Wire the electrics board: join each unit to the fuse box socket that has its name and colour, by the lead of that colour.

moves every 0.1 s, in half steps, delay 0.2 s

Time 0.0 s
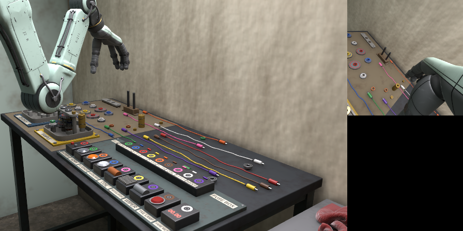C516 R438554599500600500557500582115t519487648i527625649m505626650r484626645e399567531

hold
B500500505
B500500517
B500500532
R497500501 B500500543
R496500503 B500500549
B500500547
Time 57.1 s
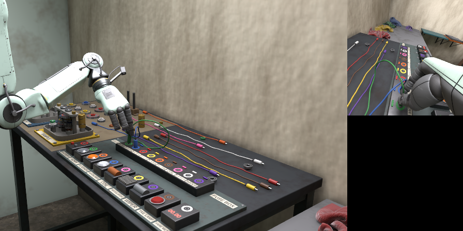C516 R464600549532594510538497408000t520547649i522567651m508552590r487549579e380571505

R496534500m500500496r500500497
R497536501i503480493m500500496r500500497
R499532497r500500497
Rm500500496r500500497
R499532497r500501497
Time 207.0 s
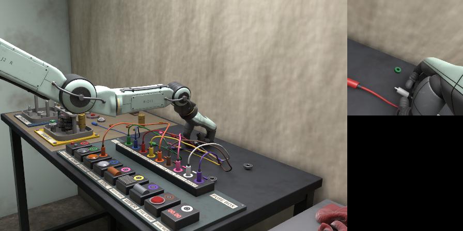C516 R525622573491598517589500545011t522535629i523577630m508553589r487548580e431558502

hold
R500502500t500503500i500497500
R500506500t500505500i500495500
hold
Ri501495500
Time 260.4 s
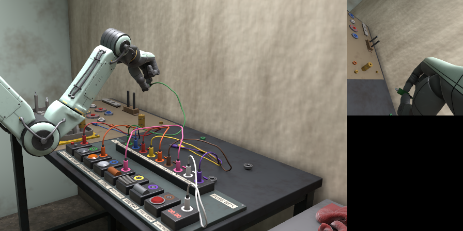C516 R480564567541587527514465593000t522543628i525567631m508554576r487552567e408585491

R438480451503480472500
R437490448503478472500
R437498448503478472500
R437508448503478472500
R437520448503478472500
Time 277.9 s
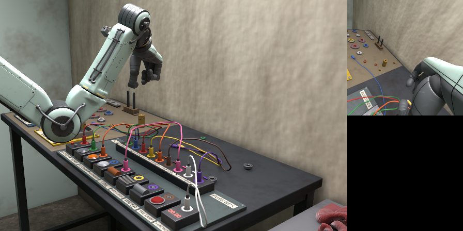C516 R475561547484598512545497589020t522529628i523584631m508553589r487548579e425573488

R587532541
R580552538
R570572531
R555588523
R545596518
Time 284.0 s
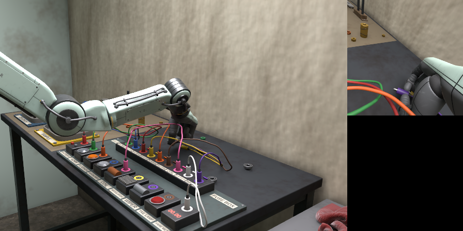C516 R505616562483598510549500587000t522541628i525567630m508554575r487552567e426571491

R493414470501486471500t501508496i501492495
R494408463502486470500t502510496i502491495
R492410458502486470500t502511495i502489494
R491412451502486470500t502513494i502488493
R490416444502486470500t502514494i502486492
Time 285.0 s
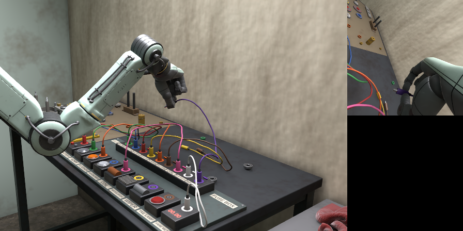C516 R502574540535592515520477595000t522543628i527567630m508554575r487552567e418582479

R482492402502486470500
R481496403501484467500
R481496405501484467500
R481498401501486467500
R481504399501486467500
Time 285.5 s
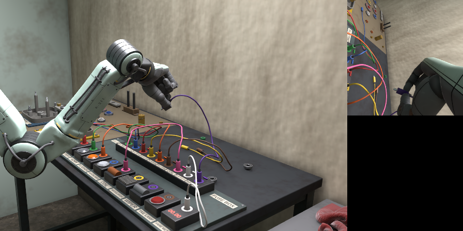C516 R498568515560577523498472596000t522543628i525567631m508554575r487552567e408590464

R481514403502486470500
R481524408502486470500
R481538412501486467500
R482552419501486467500
R485568428501486467500
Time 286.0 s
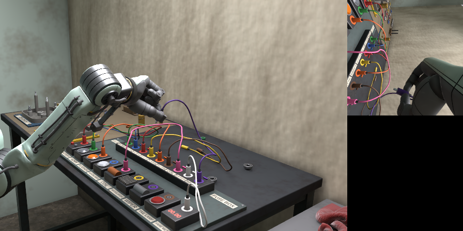C516 R493569489577555534476475594000t522543628i525567631m508554575r487552567e395597452

R485578436501486467500
R489586450503486468500
R495588466502488470500
R499580484500492478500
R504564497500494487500
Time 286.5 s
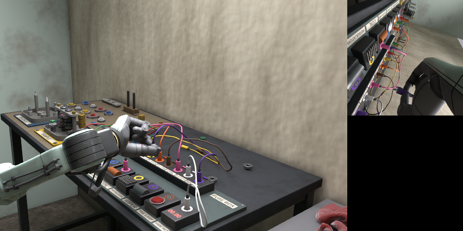C516 R489586471584527547456484588000t522543628i525567631m508554575r487552567e382600448

R504536500
R501512498498500499500t503513494i503486492
Rt503512495i503487493
Rt502508497i502491495r500500499
Rt502506498i500493496
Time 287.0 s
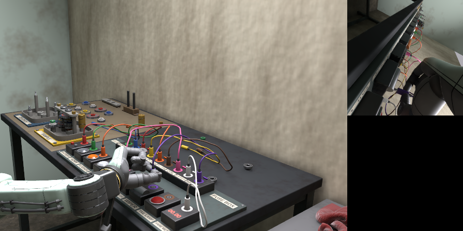C516 R489600469584516551450489586000t522542628i525567631m508554575r487552567e380601448

hold
hold
hold
hold
R499510502499500502500t502508496i502492495r500500501
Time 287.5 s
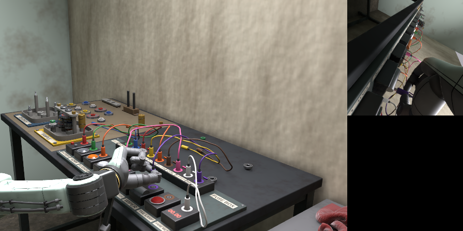C516 R489600469585516551450489586000t523542629i525567631m508554575r487552566e380601448

R499520502t502511495i502490494
R500520500497500501500i502489494
R501512498
R501506498500500500500
R499506497
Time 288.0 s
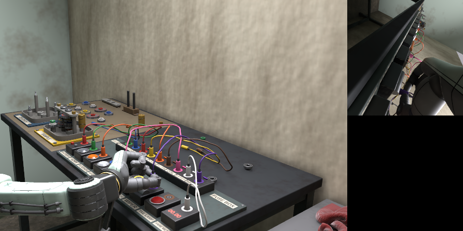C516 R489603469584518551450490586000t523542628i525567631m508554575r487552567e380601449

R498504499
R498504504t502512494i502488493
R500504504t502514493i503486491
R504506502t503517492i503484490
R503508499t504519491i504482489
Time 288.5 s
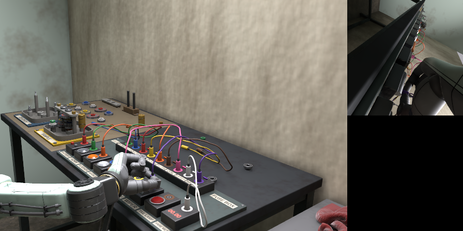C516 R489604469584517551450490586000t523542628i525567631m508554575r487552567e380601449

R500508500t504520489i504480487
R498508499t504522488i504478485
hold
hold
hold
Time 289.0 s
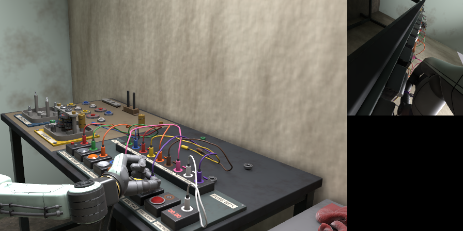C516 R489605469584517551450490586000t522543628i525567630m508554575r487552567e380601449

R503512499
R503516499
R503518499
R503518499
R501522498
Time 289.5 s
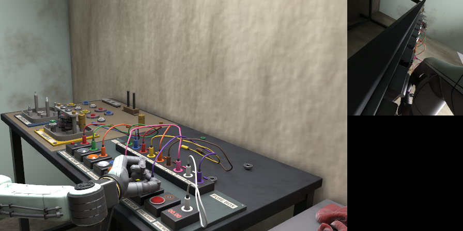C516 R489606469584517551450490586000t522543628i525567630m508554575r487552567e380601449

R501524498t505521487
hold
hold
hold
R503522499
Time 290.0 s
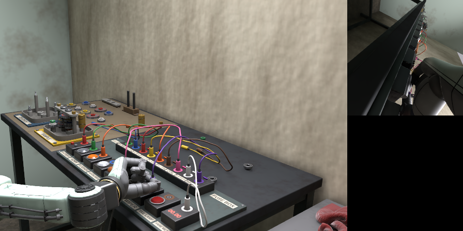C516 R489607469584517551450490586000t518544627i525568630m508554575r487552567e380601449

R504524500
R503526499
R502528496
hold
R500524500
R502524501
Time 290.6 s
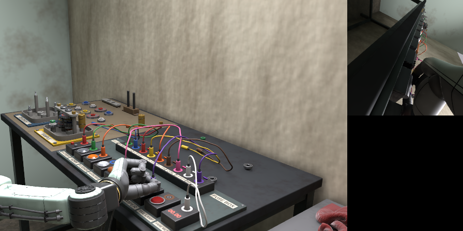C516 R489608469584517551450490586000t517545627i524568631m508554575r487552567e380601449

hold
hold
R500516500t504511495i502487493
R500508500t500501500i500499500
R502504501t500499500i500501500
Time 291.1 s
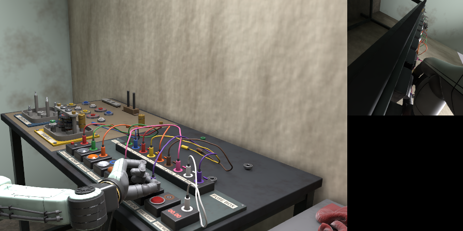C516 R489608469585517551450490586000t517545627i524568631m508554575r487552567e380601449

R502500501
R501498503t501499500
R498494499t501499500i500500499
R481484488t501495500i500505500m500500501r500500501
R462472477501502503500t503490500i499510499m500499506r500498505
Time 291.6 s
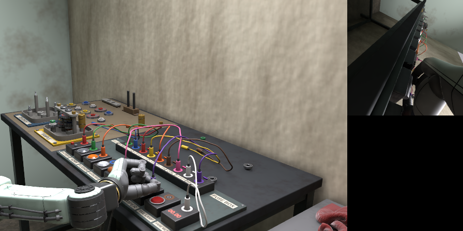C516 R489608469584518551450490586000t517543627i524570631m508554575r487552567e379601449

R458460477502506514500t504488501i499512499m500498509r500497508
R467452481503512526500t503489501i498510499m500498509r500497508
R479450487502516532500t502495501i499505500m500500507r500499506
R489448495503516533500m500501505r500500504
R496446503503514533500r500500503
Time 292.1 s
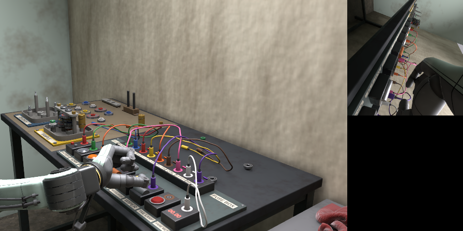C516 R480598463584529545458483589019t521529628i523583630m508551585r487548576e374602450

R502446510503514533500m500500502
R506446514503516533500
R510448521503516533500
R512448526503514533500
R513450527503514533500
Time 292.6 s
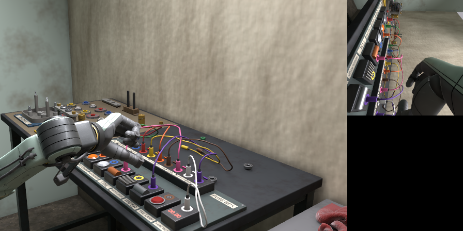C516 R480584465577555534480470593020t522529629i523584630m508552589r487548579e377601449

R515452528503516533500
R514454530503516533500
R514456534503514533500
R518458536503514533500
R519462539503516533500
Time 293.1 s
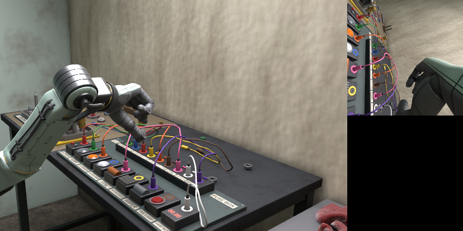C516 R483572472559576525505465594020t522529629i523584630m508552589r487548580e392597447

R520466541503516533500
R520470544503516533500
R522474545503516533500
R525480548503516533500
R524486550503514533500
